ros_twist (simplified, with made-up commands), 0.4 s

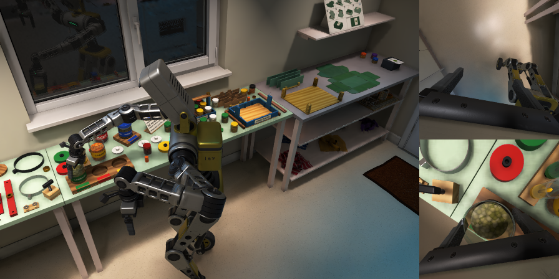R 634 -110 92, 26 -6 -97, -23 -97 0, 99. L 221 413 335, 0 0 -100, 0 -100 0, 110. Base. Camera -12 1185 1307, -4 -78 -62, -100 4 1

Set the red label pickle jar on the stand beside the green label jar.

right_twist: {linear: {x: 0.001, y: 0.000, z: 0.017}, angular: {x: 0.00, y: 0.00, z: 0.00}}
right_gripper: {position: 0.104}
left_twist: {linear: {x: 0.000, y: 0.000, z: 0.000}, angular: {x: 0.00, y: 0.00, z: 0.00}}
left_gripper: {position: 0.110}
cmd_vel: {linear: {x: 0.000, y: 0.000}, angular: {z: 0.000}}
